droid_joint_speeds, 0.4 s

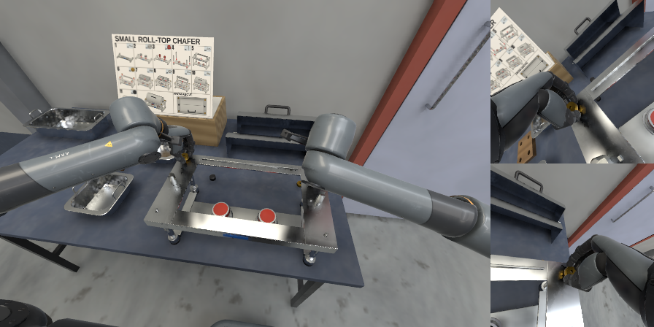R joints 49 56 -52 129 36 -108 99, 532 -155 193, 2 -1 -100, 85 -52 2, 16, tips 16 30 124, 25 62 125, 6 63 125, -14 43 56. L joints 29 81 -32 129 56 -65 49, 544 248 187, -2 1 -100, -99 16 2, 16, tips 17 -32 122, 25 -63 123, 6 -66 124, -13 -41 62. Torso joints 626. Base. Camera 130 10 603, 70 8 -71, 12 -99 0

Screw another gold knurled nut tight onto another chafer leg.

[0.00, 0.00, 0.00, 0.00, 0.00, 0.00, 0.00, 0.99, 0.000, 0.000, 0.000, 0.000, 0.000, 0.000, 0.000, 0.000, 0.000, 0.000, 0.000, 0.000, -0.02, 0.09, 0.08, -0.11, 0.51, 0.29, -0.83, 1.00, 0.000, 0.000, 0.000, 0.000, 0.000, 0.000, 0.000, 0.005, 0.000, 0.000, -0.004, -0.010, 0.000, 0.000, 0.000, 0.000]
